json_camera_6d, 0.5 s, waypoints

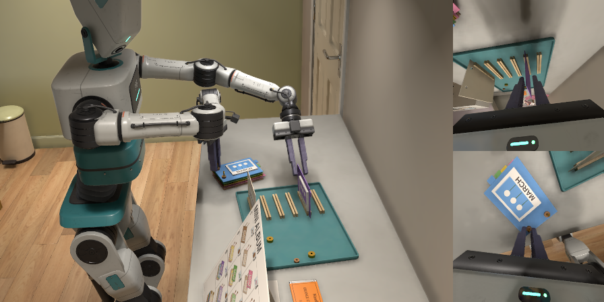R -39 53 1748, 6 87 49, -45 46 -77, 14. L 236 65 1594, 12 95 -27, 99 -11 7, 22. Base. Camera 1761, -6 -87 -49
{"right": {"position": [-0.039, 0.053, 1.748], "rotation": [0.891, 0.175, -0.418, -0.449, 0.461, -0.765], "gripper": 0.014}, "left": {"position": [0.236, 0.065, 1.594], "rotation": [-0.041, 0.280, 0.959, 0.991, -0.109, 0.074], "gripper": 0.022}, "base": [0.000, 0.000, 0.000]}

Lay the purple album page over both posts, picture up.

{"right": {"position": [-0.038, 0.053, 1.748], "rotation": [0.891, 0.175, -0.419, -0.450, 0.461, -0.765], "gripper": 0.024}, "left": {"position": [0.236, 0.064, 1.593], "rotation": [-0.041, 0.280, 0.959, 0.991, -0.109, 0.074], "gripper": 0.000}, "base": [0.000, 0.000, 0.000]}
